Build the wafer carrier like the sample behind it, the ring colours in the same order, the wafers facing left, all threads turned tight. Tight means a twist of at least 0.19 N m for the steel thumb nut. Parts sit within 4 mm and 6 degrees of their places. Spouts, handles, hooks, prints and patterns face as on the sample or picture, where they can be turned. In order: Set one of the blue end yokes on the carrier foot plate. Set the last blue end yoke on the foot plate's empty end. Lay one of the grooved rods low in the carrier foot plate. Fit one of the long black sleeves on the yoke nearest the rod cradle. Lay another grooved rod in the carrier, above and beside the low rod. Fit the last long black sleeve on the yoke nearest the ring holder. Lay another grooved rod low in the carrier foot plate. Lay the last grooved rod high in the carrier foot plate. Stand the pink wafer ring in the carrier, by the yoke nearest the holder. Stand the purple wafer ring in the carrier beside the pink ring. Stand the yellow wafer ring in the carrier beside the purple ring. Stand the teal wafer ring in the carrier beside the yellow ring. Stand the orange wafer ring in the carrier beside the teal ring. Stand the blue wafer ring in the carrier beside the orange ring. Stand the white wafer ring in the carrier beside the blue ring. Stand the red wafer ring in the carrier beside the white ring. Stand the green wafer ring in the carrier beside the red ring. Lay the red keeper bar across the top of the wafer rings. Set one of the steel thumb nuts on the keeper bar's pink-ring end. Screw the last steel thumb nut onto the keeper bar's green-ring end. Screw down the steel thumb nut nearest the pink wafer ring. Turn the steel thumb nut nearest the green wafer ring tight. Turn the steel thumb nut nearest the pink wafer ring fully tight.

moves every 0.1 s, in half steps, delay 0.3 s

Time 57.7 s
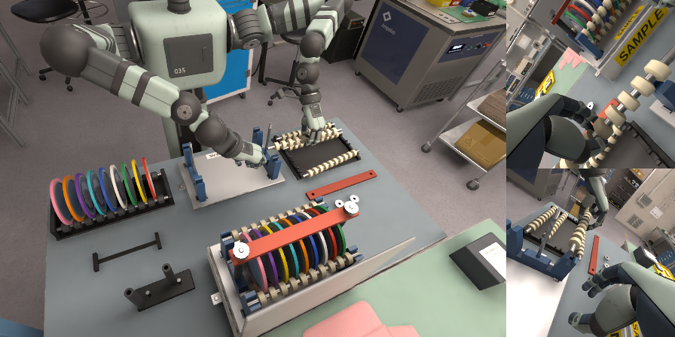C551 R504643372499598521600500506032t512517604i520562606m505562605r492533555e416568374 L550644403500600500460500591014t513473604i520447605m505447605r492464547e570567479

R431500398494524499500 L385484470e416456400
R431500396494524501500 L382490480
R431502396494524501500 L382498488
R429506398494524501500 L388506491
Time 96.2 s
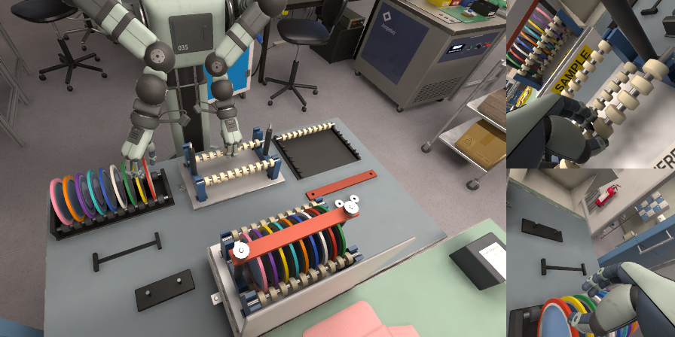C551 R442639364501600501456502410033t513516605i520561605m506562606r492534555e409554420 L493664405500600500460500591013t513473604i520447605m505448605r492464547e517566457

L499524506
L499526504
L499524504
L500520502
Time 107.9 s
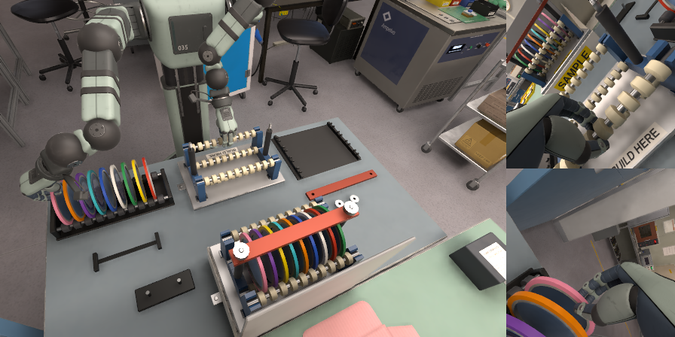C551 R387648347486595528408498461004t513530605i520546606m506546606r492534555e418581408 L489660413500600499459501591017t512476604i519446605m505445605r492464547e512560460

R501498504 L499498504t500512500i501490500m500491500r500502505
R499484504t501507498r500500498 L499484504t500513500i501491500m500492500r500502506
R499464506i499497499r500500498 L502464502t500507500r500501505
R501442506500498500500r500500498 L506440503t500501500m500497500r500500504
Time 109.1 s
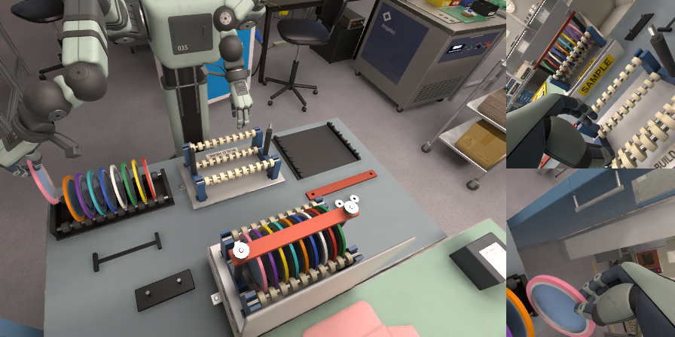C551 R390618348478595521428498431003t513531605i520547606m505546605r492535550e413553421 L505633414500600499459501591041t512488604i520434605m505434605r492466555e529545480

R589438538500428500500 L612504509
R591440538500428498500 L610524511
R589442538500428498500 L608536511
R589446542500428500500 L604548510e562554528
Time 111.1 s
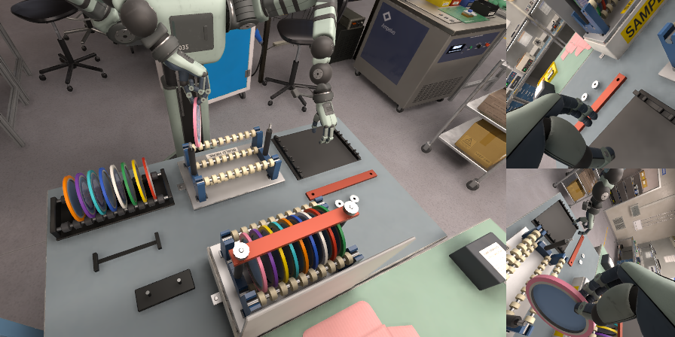C551 R473610394508595470598497519003t513531605i520547606m505546605r492535550e383547430 L569653419500600499460501591041t512487604i520434605m505434605r492466555e565569503

R495570503500482500500
R497538504
R499514504500498500500
hold
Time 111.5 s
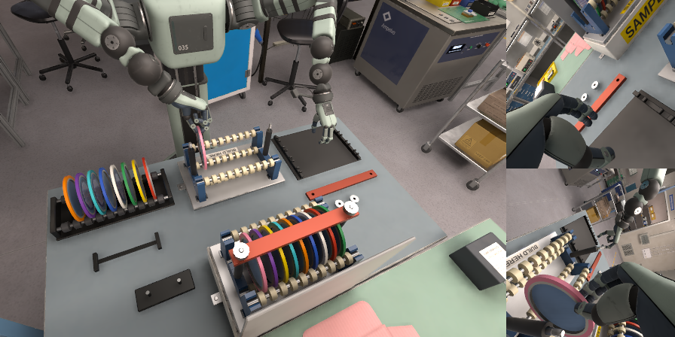C551 R473632393515595473592497538003t513531605i520547606m505546605r492535550e385556421 L569653419500600499460501591041t512487604i520434605m505434605r492466555e565569503

hold
hold
hold
R496498499
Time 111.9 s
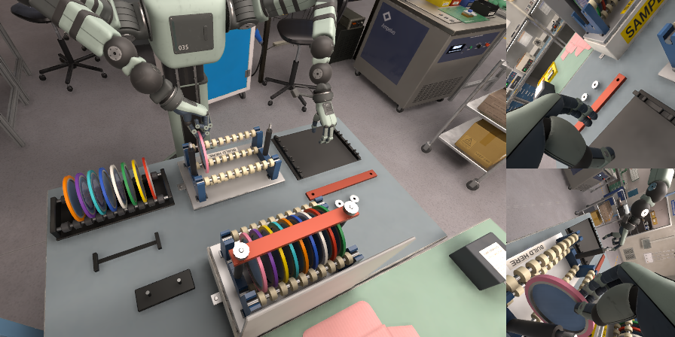C551 R473634394515595473592497539003t513531605i520547606m505546605r492535550e386557420 L569653419500600499459501591041t512487604i520434605m505434605r492466555e565569503

R496498497 L494498501
hold
hold
hold
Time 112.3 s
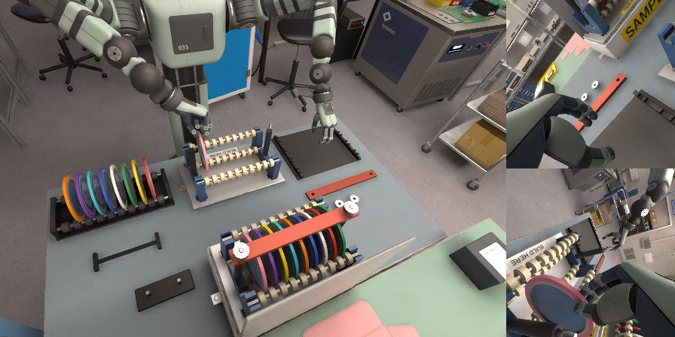C551 R473634393515595473592497539003t513531605i520547606m505546605r492535550e385557420 L569653419500600499459501591041t512487604i520434605m505434605r492466555e565569502

R497500504498496500500
R497504504496492501500
R497510504496492501500
R497516504496492499500
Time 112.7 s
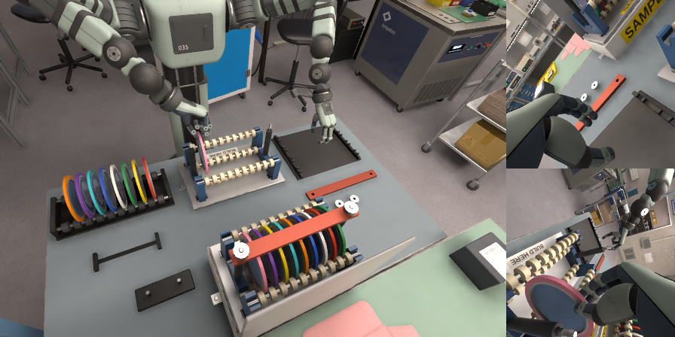C551 R473634393515595473592497540003t513531605i520547606m505546605r492535550e386557420 L569653419500600499459501591041t512487604i520434605m505434605r492466555e565569502

R497520504
R498522502
R498526502
R498526502
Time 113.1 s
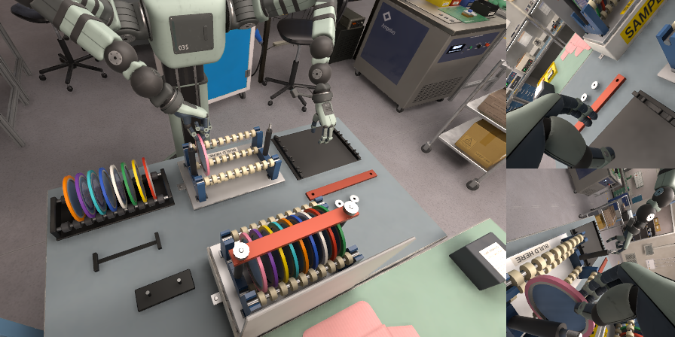C551 R473637393517594471589498545003t513531605i520547606m505546605r492535550e386558419 L569653419500600499460501591041t512487604i520434605m505434605r492466555e565569502

R500524502
R500518502
R498510502
hold
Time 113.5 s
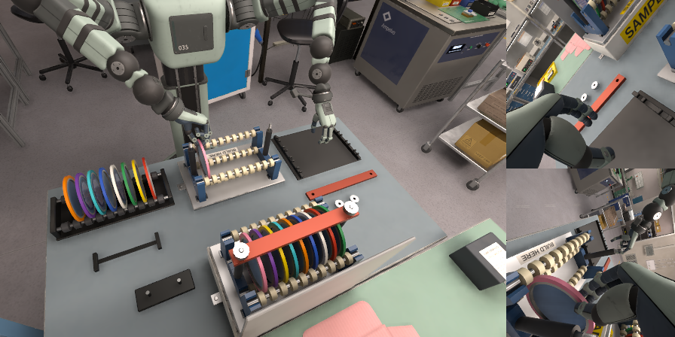C551 R473643393517594471589498545003t513531605i520547606m505546605r492535550e388560417 L569653419500600499460501591041t512487604i520434605m505434605r492466555e565569502

hold
hold
Rt500505499i500498499m500498499
R500502502t500502500i500499500m500499500
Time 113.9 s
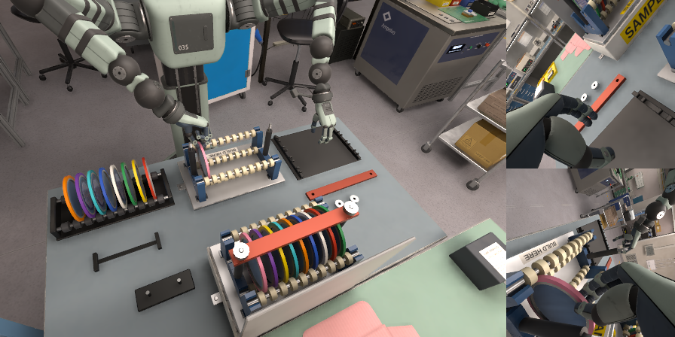C551 R473644393517594471589498545003t513531605i520547606m505546605r492535550e388561417 L568653419500600499459501591041t512487604i520434605m505434605r492466555e565569502

Rt500499500i500501500m500501500
R498496502
R498478500t500499500i500501500m500501500
R498454500t500499500i500501500m500501500
R496426501502500500500t500497500i500503500m500503500
R490412500504502501500i500504500m500504500r500500501
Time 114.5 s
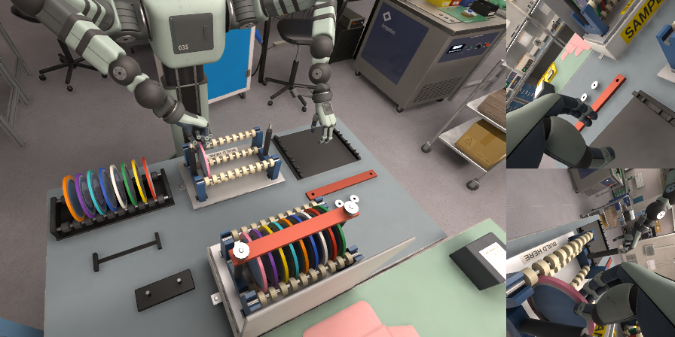C551 R473644393517594471589498545006t513529605i520548606m505547606r492535550e388560417 L569653419500600499460501591041t512487604i520434605m505434605r492466555e565569502

R471420491504502501500r500499503
R448442482504502503500r500499504
R421472472506502503500 L498498500
R400496464506502503500r500500502e443518513
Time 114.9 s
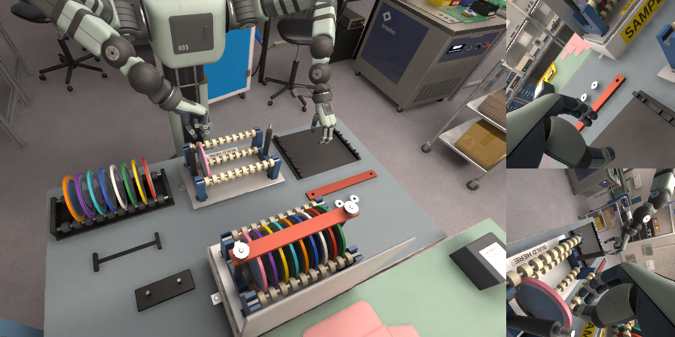C551 R471628393516595473590497544011t513527605i520551606m505551606r492535551e383554423 L569653419500600499460501591041t512487604i520434605m505434605r492466555e565569502

R389510459506502503500t500500499r500500502
R387516458506502503500
R389520457506502503500
R391524457506502503500
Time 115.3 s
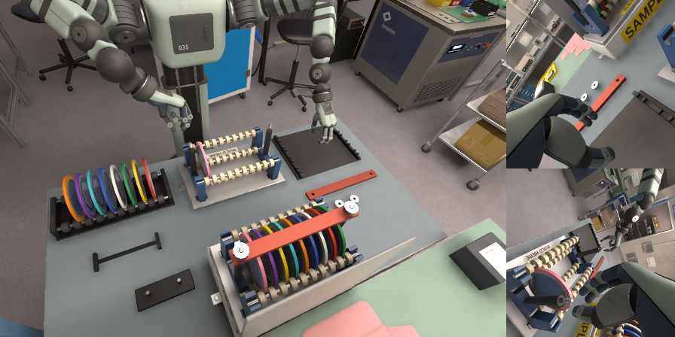C551 R454624386514596476590497543013t513526605i520552606m505552606r492534554e371556427 L569653419500600499460501591041t512487604i520434605m505434605r492466555e565569502

R394528453506502503500
R394530451506502503500
R394532451506502503500
R398534452506502503500
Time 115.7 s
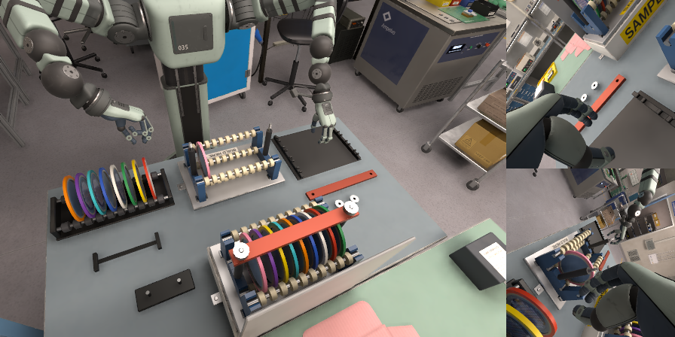C551 R431628376513597480591497542013t513527604i520552606m505552606r492534556e364560429 L568652419500600499460501591041t512487604i520434605m505434605r492466555e565569502

R406536455504502503500
R417536461504502503500
R441532473
R464528484
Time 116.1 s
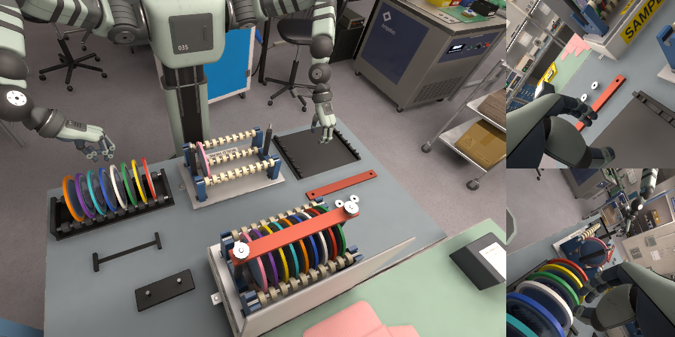C551 R409636365511598484592496540013t513527604i520552606m505552606r492534556e364565425 L568653419500600499460501591041t512487604i520434605m505434605r492466555e565569502

R485514494500500502500
hold
hold
R501498504
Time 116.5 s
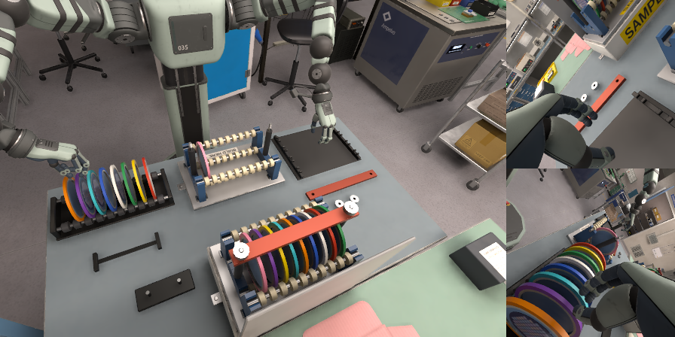C551 R397643359510598486592496539013t513527604i520552606m505552606r492534556e365571421 L568653419500600499460501591041t512487604i520434605m505434605r492466555e565569502

hold
hold
R501498504
hold
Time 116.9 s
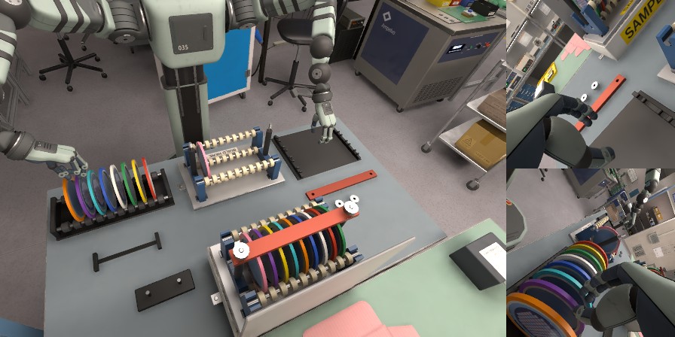C551 R397643359509599486592497540013t513527604i520552606m505552606r492534556e365571421 L568652419500600499459501591041t512487604i520434605m505434605r492466555e565569502

R501498504
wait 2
R500504502
R499510504500500498500
R499514504
R499514504
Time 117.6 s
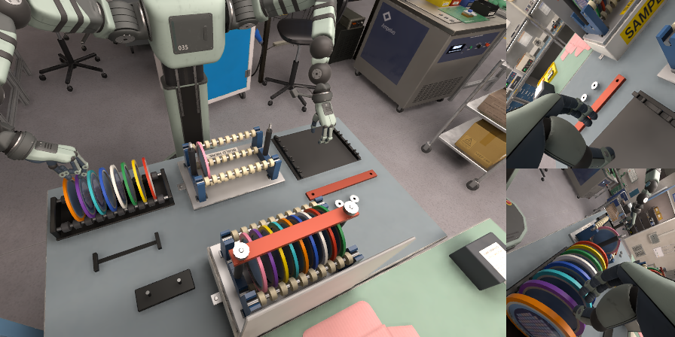C551 R398643359509599486592497540013t513527604i520552606m505552606r492534556e365571421 L568653419500600499460501591041t512487604i520434605m505434605r492466555e565569502

R500512502
R499510504
R499506504
hold
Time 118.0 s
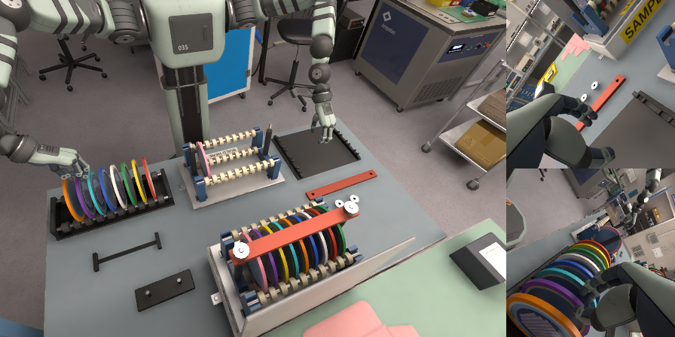C551 R398646359510598486592496540013t513527604i520552606m505552606r492534556e365572420 L568653419500600499460501591041t512487604i520434605m505434605r492466555e565569502

hold
Rm500501500
Ri500497500m500498500
R500504502t500504500i500494499m500495500
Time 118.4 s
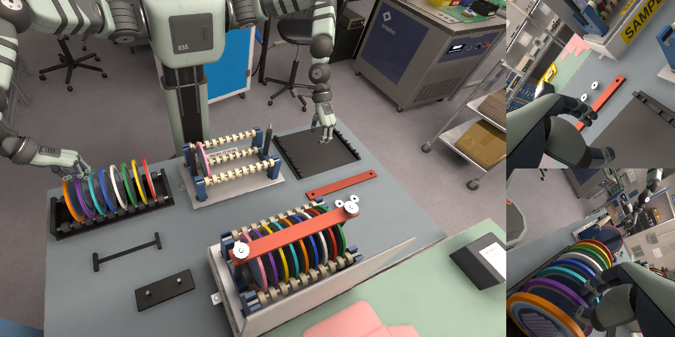C551 R398647359511598486592496540013t513527604i520552606m505551605r492534556e365573420 L568653419500600499460501591041t512487604i520434605m505434605r492466555e565569502

R500506502i500493499
Ri500494499m500496500
Rt500499500i500496500m500501500
Rt500501500i500501500m500501500
Rt501507498i499499499m500499499r500500498
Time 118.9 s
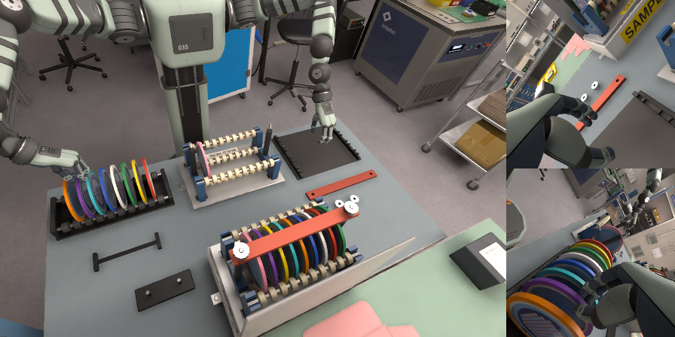C551 R398647359511598486592496540005t513529604i520546605m505546605r492534556e365573420 L568652419500600499460501591041t512487604i520434605m505434605r492466555e565569502

Rm500499500
Rr500500497
R497502504t500505499
R499484504r500500498
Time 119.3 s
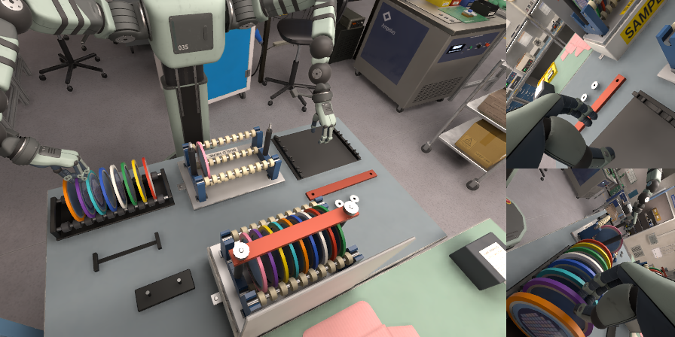C551 R398647359511598486592496540003t513530604i520546605m505546604r492534554e365573420 L568653419500600499460501591041t512487604i520434605m505434605r492466555e565569502

R500464502t500504499r500500498
R502440502i500497499m500497499
R501426504
R501412504t500505499r500501499
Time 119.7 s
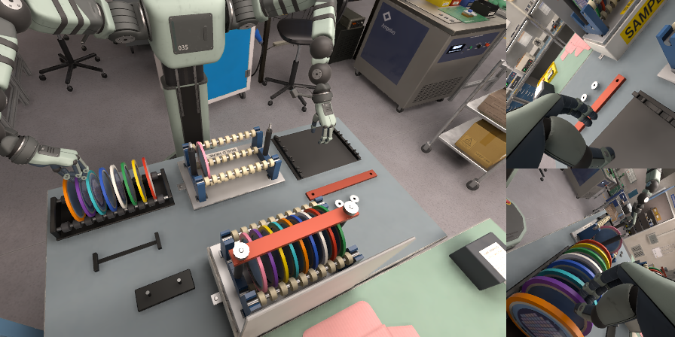C551 R398644359510598486592496540004t513530604i520546605m505546605r492534552e365571421 L568653418500600499460501591041t512487604i520434605m505434605r492466555e565569502

R503404505
R513398508
R524400512
R551414524500498500500
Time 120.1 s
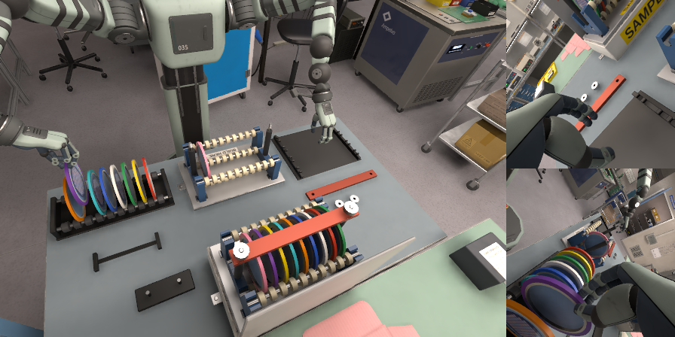C551 R398626359510598486592496540003t513530605i520545605m505546605r492535550e366564425 L568652419500600499459501591041t512487604i520434605m505434605r492466555e565569502

R576432534
R595448541
R606456545e511482510
R610466547
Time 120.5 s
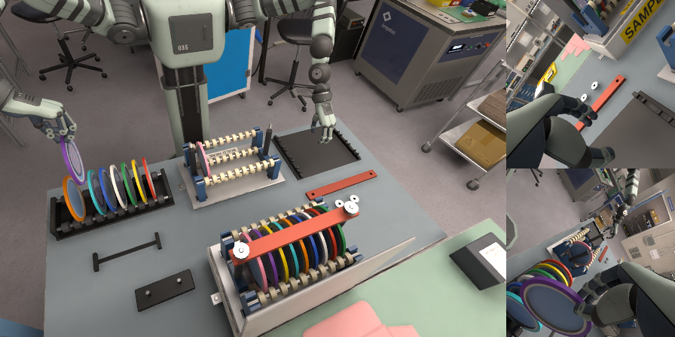C551 R410607365510599486591497540003t513530605i520545605m505546605r492535550e369555430 L568652419500600499459501591041t512487604i520434605m505434605r492466555e565569502

R610472547500498500500
R612478548
R612482550
R614486548
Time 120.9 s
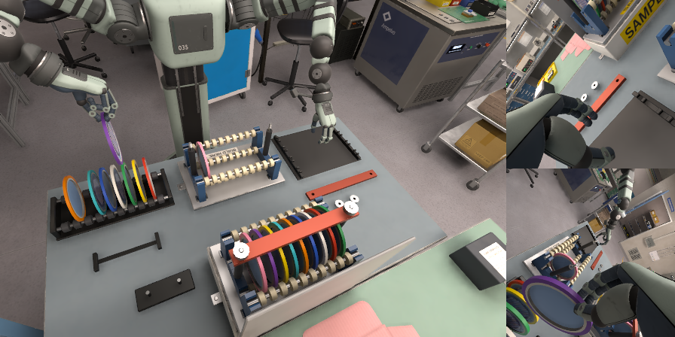C551 R431601373510599486591497541003t513530605i520545605m505546605r492535550e372551432 L568653419500600499459501591041t512487604i520434605m505434605r492466555e565569502

R614490548500498498500
R614498548
R610506547
R597522543
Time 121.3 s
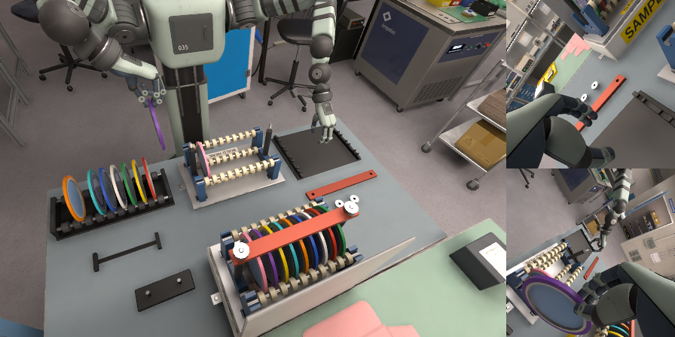C551 R455598383509599486591497542003t513530605i520545605m505546605r492535550e379549430 L568653419500600499459501591041t512487604i520434605m505434605r492466555e565569502

R577542536e543514472
R549572524
R522594512498498498500
R505606505
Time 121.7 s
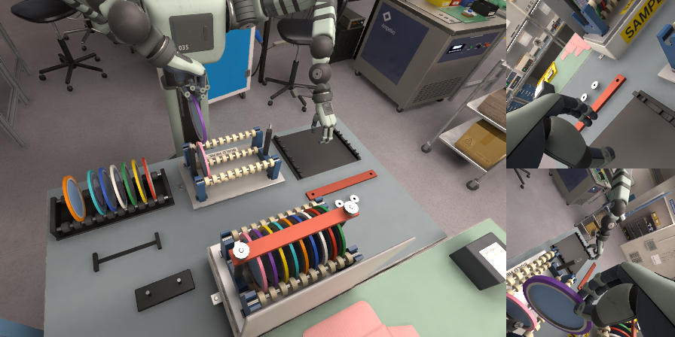C551 R476603393509599486591497542003t513530605i520545605m505546605r492535550e390549425 L569653419500600499459501591041t512487604i520434605m505434605r492466555e565569502

R498604502
R496586501500500500500
R497560504
R497530504
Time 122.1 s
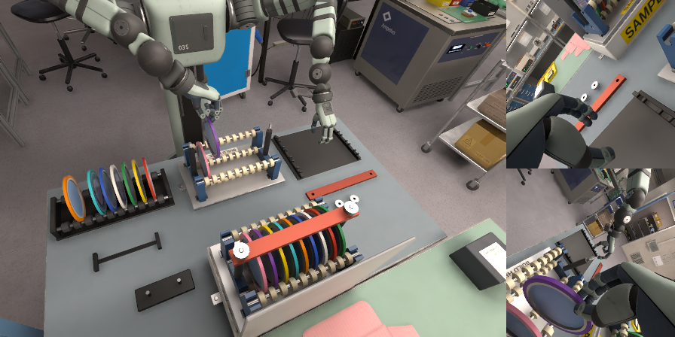C551 R480624394510599486590497542003t513530605i520545605m505546605r492535550e393556419 L569653419500600499460501591041t512487604i520434605m505434605r492466555e565569502

hold
R498498502
hold
hold
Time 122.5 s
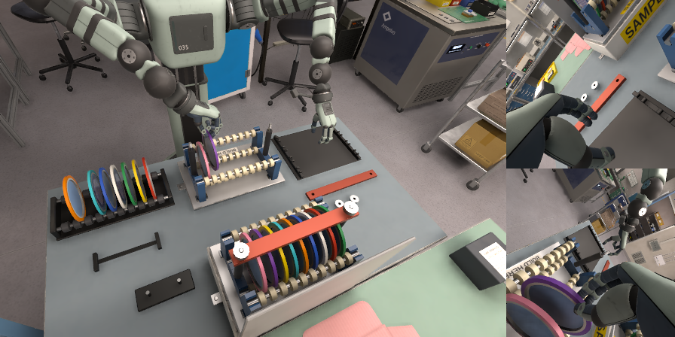C551 R480633394510599486590497542003t513530605i520545605m505546605r492535550e394559417 L569653419500600499460501591041t512487604i520434605m505434605r492466555e565569502

Rt501506498i499498500r500500499
hold
R496498501
hold
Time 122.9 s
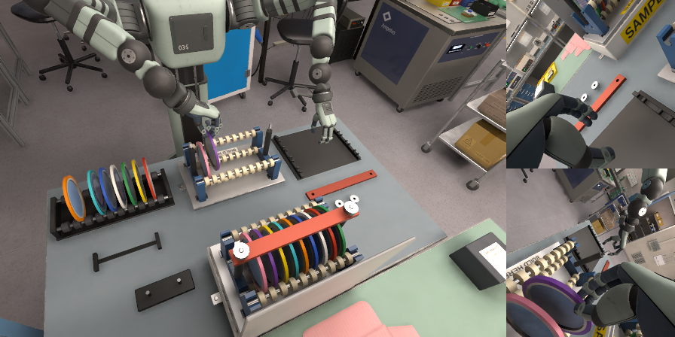C551 R480633394510599486590497543003t513530605i520546605m505546605r492535550e394559417 L569653419500600499459501591041t512487604i520434605m505434605r492466555e565569502

hold
hold
R498500502499500496500
R496504501499498494500
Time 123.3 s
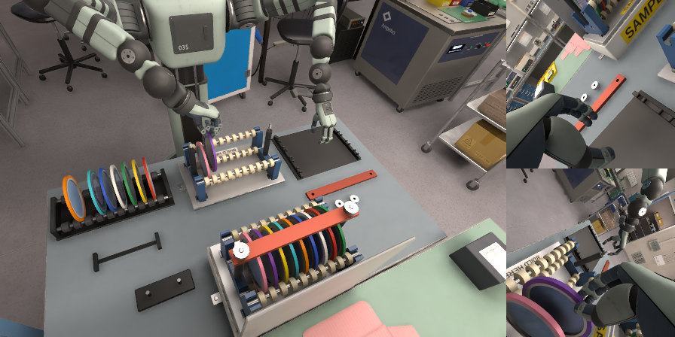C551 R479633394510599486590497543003t513530604i520546606m505546605r492535549e394559417 L569653419500600499460501591041t512487604i520434605m505434605r492466555e565569502

R494510501499498494500
R494514499499498496500
R496520501
R498524502
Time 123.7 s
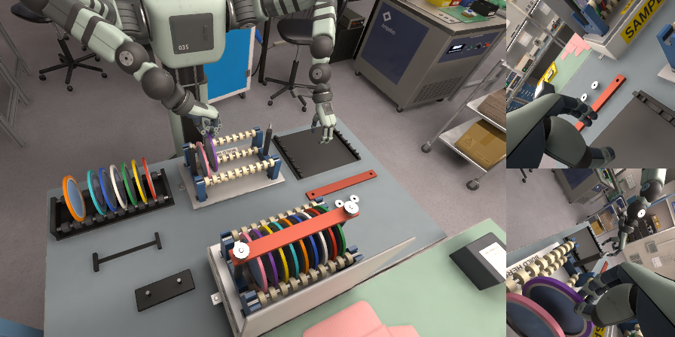C551 R479634394514598486590494543003t513530604i520546606m505546605r492535549e392560416 L569653419500600499460501591041t512487604i520434605m505434605r492466555e565569502

R498526502500500498500
R498524502e502522488
R497522504
R498516502
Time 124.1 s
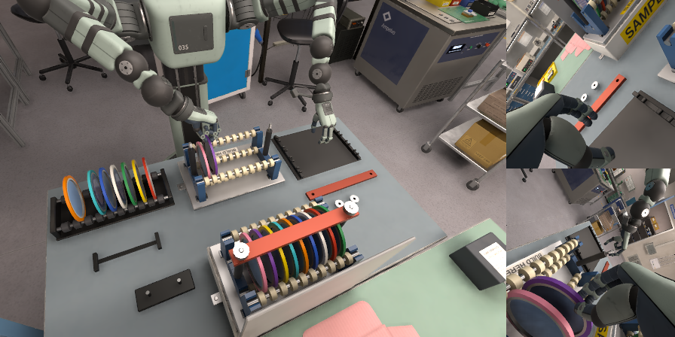C551 R479639393515598486590493544003t513530604i520546606m505546605r492535549e392563415 L569653419500600499460501591041t512487604i520434605m505434605r492466555e565569502

R498510502
hold
hold
hold
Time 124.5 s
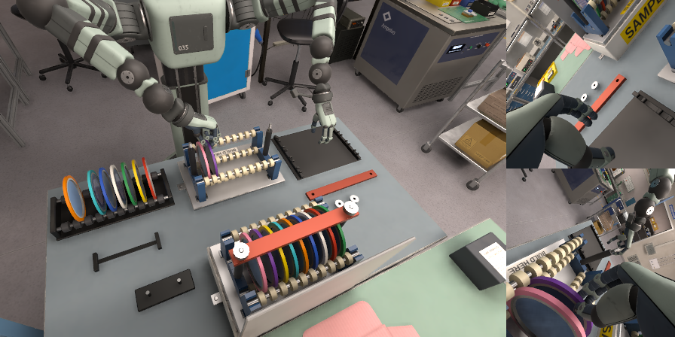C551 R479643393515598486589492544003t513530604i520546606m505546605r492535549e392565413 L569653419500600499460501591041t512487604i520434605m505434605r492466555e565569502

R498500502t500502499i500498499m500499499
Rt500501500i500499500m500499500
Rt500499500i500501500m500501500
R498498502
R498484500500506500500t500499500i500502500m500502500
